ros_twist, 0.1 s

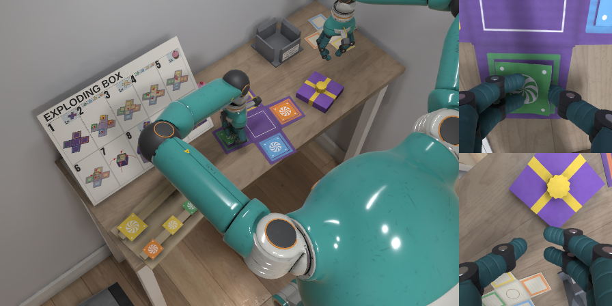R 522 -332 910, -1 0 -100, 43 90 -1, 16, tips 0 -17 145, 12 16 146, -12 16 146. L 501 40 803, -1 1 -100, -99 11 1, 21, tips 0 20 146, 12 -19 146, -12 -19 147. Base. Camera -162 503 2021, 43 -29 -85, -56 -83 0

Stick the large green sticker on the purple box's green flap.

right_twist: {linear: {x: 0.000, y: 0.000, z: 0.000}, angular: {x: 0.00, y: 0.00, z: 0.00}}
right_gripper: {position: 0.016}
right_thumb: {thumb_x: 0.000, thumb_y: 0.000, thumb_z: 0.000}
right_index: {index_x: 0.000, index_y: 0.000, index_z: 0.000}
right_middle: {middle_x: 0.000, middle_y: 0.000, middle_z: 0.000}
left_twist: {linear: {x: -0.003, y: 0.000, z: -0.021}, angular: {x: 0.01, y: 0.13, z: -0.06}}
left_gripper: {position: 0.022}
left_thumb: {thumb_x: 0.000, thumb_y: 0.002, thumb_z: -0.013}
left_index: {index_x: 0.000, index_y: 0.000, index_z: 0.000}
left_middle: {middle_x: 0.000, middle_y: 0.000, middle_z: 0.000}
cmd_vel: {linear: {x: 0.000, y: 0.000}, angular: {z: 0.00}}
